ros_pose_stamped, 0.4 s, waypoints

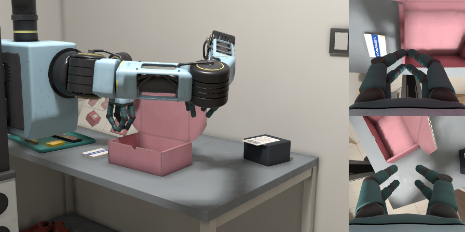R 501 -209 212, 4 39 -92, 93 -36 -11, 35, tips 19 -26 131, 19 25 131, -19 25 131, -19 -25 131. L 449 92 122, 0 0 -100, 8 -100 0, 2, tips 19 9 131, 19 -9 131, -19 -9 131, -19 7 131. Base. Camera -595 -1122 485, 72 67 -20, 68 -73 0
right_pose: {position: {x: 0.5015, y: -0.2094, z: 0.2118}, orientation: {x: -0.815, y: -0.544, z: -0.128, w: 0.153}}
right_gripper: {position: 0.0346}
right_thumb: {thumb_x: 0.0186, thumb_y: -0.0256, thumb_z: 0.1312}
right_index: {index_x: 0.0186, index_y: 0.0252, index_z: 0.1311}
right_middle: {middle_x: -0.0186, middle_y: 0.0253, middle_z: 0.1310}
right_ring: {ring_x: -0.0186, ring_y: -0.0251, ring_z: 0.1309}
left_pose: {position: {x: 0.4491, y: 0.0925, z: 0.1215}, orientation: {x: 0.999, y: 0.039, z: 0.001, w: 0.000}}
left_gripper: {position: 0.0022}
left_thumb: {thumb_x: 0.0186, thumb_y: 0.0093, thumb_z: 0.1312}
left_index: {index_x: 0.0186, index_y: -0.0091, index_z: 0.1308}
left_middle: {middle_x: -0.0186, middle_y: -0.0092, middle_z: 0.1309}
left_ring: {ring_x: -0.0186, ring_y: 0.0067, ring_z: 0.1310}
base: {forward: 0.0000, left: 0.0000, turn_left: 0.000}

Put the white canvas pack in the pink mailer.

right_pose: {position: {x: 0.5015, y: -0.2096, z: 0.2118}, orientation: {x: -0.815, y: -0.544, z: -0.128, w: 0.153}}
right_gripper: {position: 0.0351}
right_thumb: {thumb_x: 0.0185, thumb_y: -0.0258, thumb_z: 0.1313}
right_index: {index_x: 0.0186, index_y: 0.0256, index_z: 0.1315}
right_middle: {middle_x: -0.0186, middle_y: 0.0253, middle_z: 0.1317}
right_ring: {ring_x: -0.0186, ring_y: -0.0254, ring_z: 0.1317}
left_pose: {position: {x: 0.4396, y: 0.1526, z: 0.1180}, orientation: {x: 1.000, y: 0.031, z: 0.001, w: 0.000}}
left_gripper: {position: 0.0771}
left_thumb: {thumb_x: 0.0186, thumb_y: 0.0479, thumb_z: 0.1315}
left_index: {index_x: 0.0186, index_y: -0.0490, index_z: 0.1311}
left_middle: {middle_x: -0.0186, middle_y: -0.0492, middle_z: 0.1312}
left_ring: {ring_x: -0.0186, ring_y: 0.0485, ring_z: 0.1315}
base: {forward: -0.0001, left: 0.0000, turn_left: 0.000}
